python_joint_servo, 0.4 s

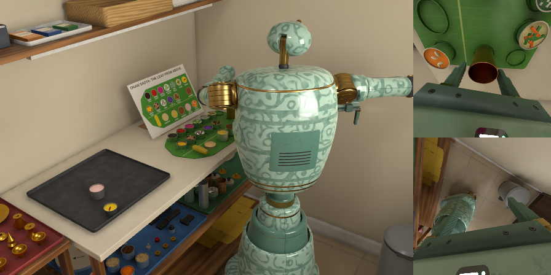R joints 36 87 -44 128 107 -95 69, 339 -389 92, 0 0 -100, 0 -100 0, 110. L joints 74 11 -54 52 89 -103 9, 649 119 75, 12 -16 -98, 80 59 0, 69. Torso joints 304. Base. Camera -1391 404 994, 88 -6 -47, -8 -100 -3
right.servo_j([0.631, 1.523, -0.762, 2.239, 1.862, -1.652, 1.213])
right.gripper.move(0.110)
left.servo_j([1.284, 0.196, -0.949, 0.902, 1.545, -1.791, 0.157])
left.gripper.move(0.069)
torso.move(0.304)
base.move(0.000, 0.000, 0.000)

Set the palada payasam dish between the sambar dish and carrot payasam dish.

right.servo_j([0.632, 1.523, -0.762, 2.240, 1.862, -1.654, 1.215])
left.servo_j([1.295, 0.299, -0.931, 1.100, 1.676, -1.959, 0.314])
